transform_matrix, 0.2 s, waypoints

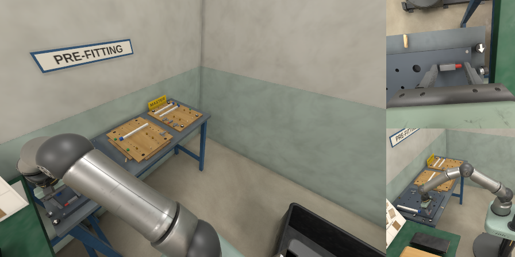R 600 195 23, -17 0 -98, 0 100 0, 59. Base. Camera -14 84 674, 49 -60 -63, -78 -63 0
matrix: -0.985 0.004 -0.173 0.600 0.004 1.000 0.001 0.195 0.173 0.001 -0.985 0.023; gripper: 0.059
base: 0.000 0.000 0.000

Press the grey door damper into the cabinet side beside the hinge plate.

matrix: -0.985 -0.005 -0.174 0.599 -0.005 1.000 -0.001 0.196 0.174 0.000 -0.985 0.014
